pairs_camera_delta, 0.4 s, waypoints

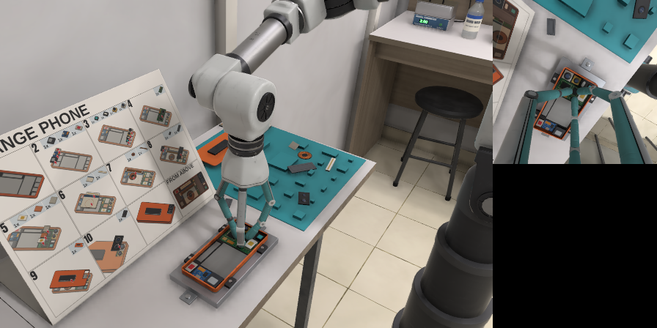R -7 141 847, -3 83 56, 81 35 -47, 11, tips 0 -12 199, 10 6 199, -11 6 199. Base. Camera 626, 3 -83 -56

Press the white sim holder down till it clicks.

position x=-1 y=-6 z=-4 grip=+1 thumb thumb_x=+0 thumb_y=+0 thumb_z=+0 index index_x=+0 index_y=+0 index_z=+0 middle middle_x=+0 middle_y=+1 middle_z=+0
